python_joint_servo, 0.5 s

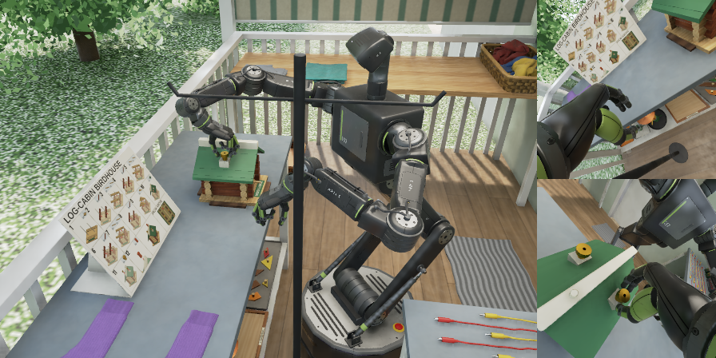R joints 108 28 -113 57 137 -114 -134, 488 -226 197, 0 1 -100, -96 27 1, 31, tips 15 23 124, 24 70 126, 6 70 125, -10 41 66, -21 39 59. L joints 69 50 -64 121 61 -75 33, 463 133 130, 3 3 -100, -84 54 -1, 37, tips 15 -21 124, 24 -73 125, 7 -73 125, -10 -40 66, -21 -39 60. Torso joints 384. Base. Camera 881 1113 942, -33 -78 -53, -92 40 -3
right.servo_j([1.878, 0.484, -1.968, 0.994, 2.387, -1.993, -2.341])
right.gripper.move(0.031)
right.move_thumb(0.015, 0.023, 0.124)
right.move_index(0.024, 0.070, 0.126)
right.move_middle(0.006, 0.070, 0.125)
right.move_ring(-0.010, 0.041, 0.066)
right.move_little(-0.021, 0.039, 0.059)
left.servo_j([1.203, 0.869, -1.113, 2.111, 1.063, -1.307, 0.583])
left.gripper.move(0.037)
left.move_thumb(0.015, -0.021, 0.124)
left.move_index(0.024, -0.073, 0.125)
left.move_middle(0.007, -0.073, 0.125)
left.move_ring(-0.010, -0.040, 0.066)
left.move_little(-0.021, -0.039, 0.060)
torso.move(0.384)
base.move(0.000, 0.000, 0.000)

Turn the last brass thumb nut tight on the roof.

right.servo_j([1.898, 0.468, -2.013, 0.992, 2.397, -1.993, -2.387])
right.gripper.move(0.026)
right.move_thumb(0.015, 0.029, 0.124)
right.move_index(0.024, 0.065, 0.126)
right.move_middle(0.006, 0.066, 0.125)
right.move_ring(-0.010, 0.041, 0.065)
left.servo_j([1.205, 0.869, -1.111, 2.110, 1.065, -1.307, 0.582])
left.move_ring(-0.010, -0.040, 0.065)
